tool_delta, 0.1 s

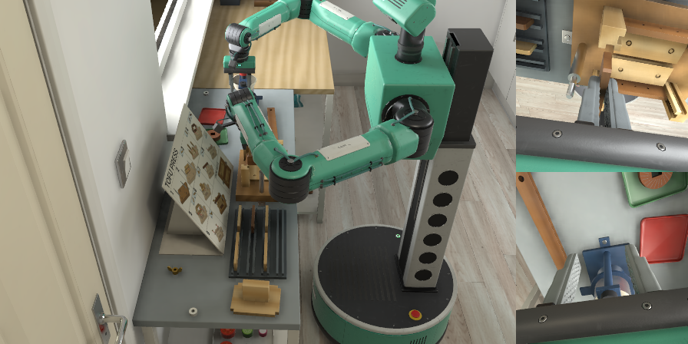R -75 1039 1788, 0 100 0, -100 0 4, 50. L -16 1074 1418, 20 98 0, 3 0 100, 7. Base. Camera 1219, -1 63 78, 100 1 0

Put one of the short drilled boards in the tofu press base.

R500500500 L503501507500499500493 B500500500
